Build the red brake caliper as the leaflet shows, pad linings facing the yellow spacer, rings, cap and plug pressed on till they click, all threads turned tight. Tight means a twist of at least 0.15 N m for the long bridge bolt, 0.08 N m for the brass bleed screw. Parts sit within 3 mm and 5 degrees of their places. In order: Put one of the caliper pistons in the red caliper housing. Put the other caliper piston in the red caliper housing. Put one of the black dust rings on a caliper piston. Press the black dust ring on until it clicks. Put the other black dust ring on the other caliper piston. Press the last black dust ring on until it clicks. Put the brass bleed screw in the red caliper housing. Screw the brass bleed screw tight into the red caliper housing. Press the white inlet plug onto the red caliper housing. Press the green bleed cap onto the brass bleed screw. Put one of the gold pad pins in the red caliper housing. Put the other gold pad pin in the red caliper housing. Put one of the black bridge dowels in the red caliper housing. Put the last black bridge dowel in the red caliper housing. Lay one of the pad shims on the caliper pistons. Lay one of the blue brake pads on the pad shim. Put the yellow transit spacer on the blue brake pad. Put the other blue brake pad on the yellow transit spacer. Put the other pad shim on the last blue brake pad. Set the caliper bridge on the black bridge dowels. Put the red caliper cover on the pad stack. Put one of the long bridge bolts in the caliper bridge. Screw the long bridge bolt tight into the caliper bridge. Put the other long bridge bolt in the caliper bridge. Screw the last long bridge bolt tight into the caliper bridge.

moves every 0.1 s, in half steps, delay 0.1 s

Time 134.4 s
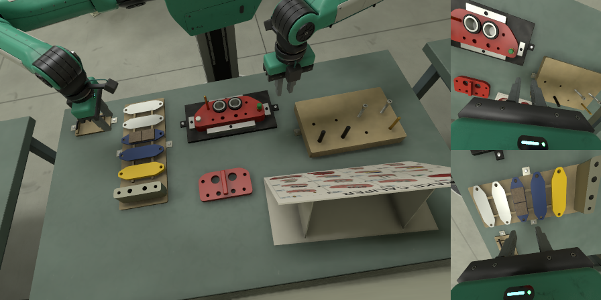C563 R396651354500600500514500401041e322600410 L529644365500600500597500525021e611586414

L610502480500494500500
L610504480500492500500e539510553
L611506482500494498500
L611506482500494498500
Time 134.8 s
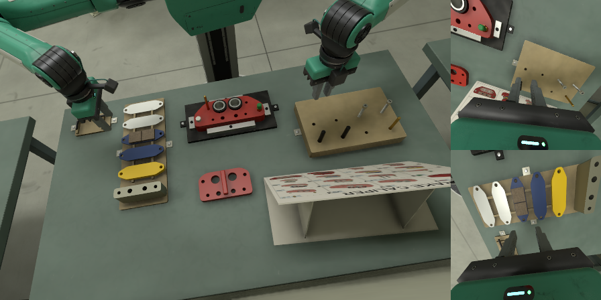C563 R396651354500600500514500401041e322600410 L553645360499600500595501530021e621589427

L609508482500494500500
L607510482500494500500
L608514480500494498500e516510529
L608516480500494498500e513508526
